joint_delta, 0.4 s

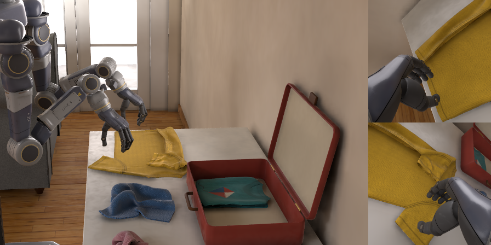R joints -29 7 -3 117 -20 -102 36, 381 -83 69, -15 2 -99, 97 -21 -15, 56, tips 15 12 125, 21 82 125, 4 84 125, -13 83 122, -28 84 110. L joints 58 19 -73 112 7 -87 22, 445 178 58, -9 0 -100, -100 -2 9, 39, tips 15 -21 124, 21 -74 125, 4 -75 125, -13 -75 122, -28 -77 109. Torso joints 550. Base. Camera 420 -1970 858, 10 93 -35, 99 -10 2

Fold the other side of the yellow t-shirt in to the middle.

R465421467526424536619483t500506500i500493500m500492500r500492500l500495500 L685308419542391547332494t500498500i500502500m500504500r500505500l500503500 B500500500
